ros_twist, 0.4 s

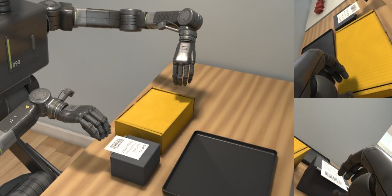R 470 -115 94, 71 -1 -71, 71 -1 71, 28, tips 15 25 124, 21 68 125, 4 68 125, -13 69 122, -28 71 109. L 586 234 143, 1 -3 -100, -19 98 -4, 25, tips 15 -27 124, 21 -66 125, 4 -67 125, -13 -68 122, -28 -70 109. Base. Camera 965 -872 753, -36 78 -51, 91 42 1

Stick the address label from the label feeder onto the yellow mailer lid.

right_twist: {linear: {x: 0.056, y: -0.003, z: -0.020}, angular: {x: 0.00, y: 0.00, z: 0.00}}
right_gripper: {position: 0.028}
right_thumb: {thumb_x: 0.000, thumb_y: 0.000, thumb_z: 0.000}
right_index: {index_x: 0.000, index_y: 0.000, index_z: 0.000}
right_middle: {middle_x: 0.000, middle_y: 0.000, middle_z: 0.000}
right_ring: {ring_x: 0.000, ring_y: 0.000, ring_z: 0.000}
right_little: {little_x: 0.000, little_y: 0.000, little_z: 0.000}
left_twist: {linear: {x: -0.001, y: 0.000, z: 0.000}, angular: {x: 0.00, y: 0.00, z: 0.00}}
left_gripper: {position: 0.025}
left_thumb: {thumb_x: 0.000, thumb_y: 0.000, thumb_z: 0.000}
left_index: {index_x: 0.000, index_y: 0.000, index_z: 0.000}
left_middle: {middle_x: 0.000, middle_y: 0.000, middle_z: 0.000}
left_ring: {ring_x: 0.000, ring_y: 0.000, ring_z: 0.000}
left_little: {little_x: 0.000, little_y: 0.000, little_z: 0.000}
cmd_vel: {linear: {x: 0.000, y: 0.000}, angular: {z: 0.000}}
